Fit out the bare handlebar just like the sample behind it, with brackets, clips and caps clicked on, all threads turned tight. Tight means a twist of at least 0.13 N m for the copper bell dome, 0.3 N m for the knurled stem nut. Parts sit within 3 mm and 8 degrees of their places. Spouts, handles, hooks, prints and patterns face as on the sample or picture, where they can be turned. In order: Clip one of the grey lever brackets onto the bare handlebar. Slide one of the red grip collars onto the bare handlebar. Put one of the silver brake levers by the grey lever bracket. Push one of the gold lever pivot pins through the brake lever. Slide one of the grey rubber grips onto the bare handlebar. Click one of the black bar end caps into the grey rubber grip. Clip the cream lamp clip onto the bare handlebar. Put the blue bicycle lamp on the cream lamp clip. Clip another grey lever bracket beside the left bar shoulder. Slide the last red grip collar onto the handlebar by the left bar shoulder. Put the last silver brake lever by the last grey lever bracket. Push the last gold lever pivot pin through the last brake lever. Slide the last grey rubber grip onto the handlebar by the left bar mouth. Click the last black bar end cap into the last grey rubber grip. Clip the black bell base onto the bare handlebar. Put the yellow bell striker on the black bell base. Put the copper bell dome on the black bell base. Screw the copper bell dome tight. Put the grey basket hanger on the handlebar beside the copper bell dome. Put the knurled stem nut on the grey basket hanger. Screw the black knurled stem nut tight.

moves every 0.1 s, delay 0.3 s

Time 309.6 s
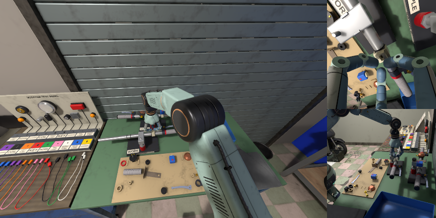C539 R480645375500600499578500563009t500486633i510506633m489506633e518549304

Rt500504500m504498500
R500503501t500505500i497499499
R500506501t500502498i495498497m504498497
R500508501t500503498i494497496m506497496
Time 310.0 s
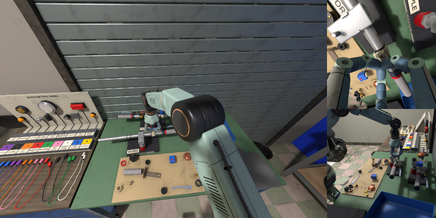C539 R480645375500600499578500563000t500491633i507503634m493503633e518549304

R500509500
R501511500
R501512500
R500510500
